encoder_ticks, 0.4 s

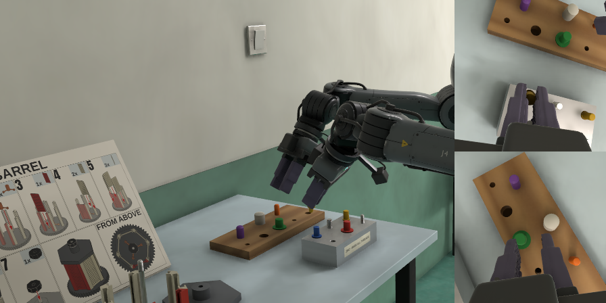R joints 5 10 -4 97 -61 -55 25, 509 -136 114, 43 37 -82, 69 -73 3, 27. L joints -4 13 -31 114 -24 -66 40, 420 18 132, 47 -33 -82, -38 -91 15, 11. Torso joints 547. Base. Camera 289 1142 490, 26 -94 -21, -97 -25 -7
2110,2161,2008,3157,1359,1417,2335,27,2003,2198,1697,3342,1780,1299,2498,11,547,0,0,2048

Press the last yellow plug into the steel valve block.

2096,2137,1998,3178,1525,1233,2467,27,1996,2193,1693,3339,1685,1184,2454,0,547,0,0,2048
